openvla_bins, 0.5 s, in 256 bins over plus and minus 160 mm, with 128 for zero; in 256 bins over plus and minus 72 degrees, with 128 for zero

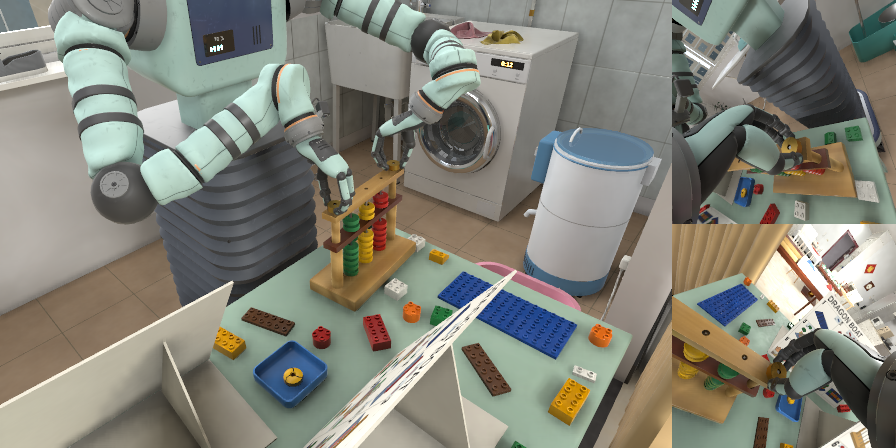R -2 -34 759, 3 83 56, 67 40 -63, 18, tips 11 23 104, 20 54 106, 5 53 105. L 112 -119 884, 3 83 55, 99 5 -13, 17, tips 15 -23 104, 21 -54 105, 5 -52 105. Base. Camera 1320, -3 -83 -55

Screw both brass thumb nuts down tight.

127 126 128 127 112 118 76 124 110 132 130 138 131 128 135 130 128 126 127 128 112 117 76 129 150 136 130 115 132 128 117 133 128 128 128
